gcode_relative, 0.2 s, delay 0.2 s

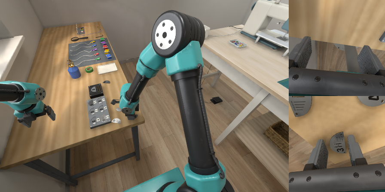R 507 -123 22, 0 0 -100, 92 -39 0, 42. L 548 307 150, 0 0 -100, 0 -100 0, 94. Camera 44 -29 700, 63 -24 -74, -36 -93 0

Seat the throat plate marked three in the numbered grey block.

T1 G91 G1 X0.0 Y0.0 Z-1.7
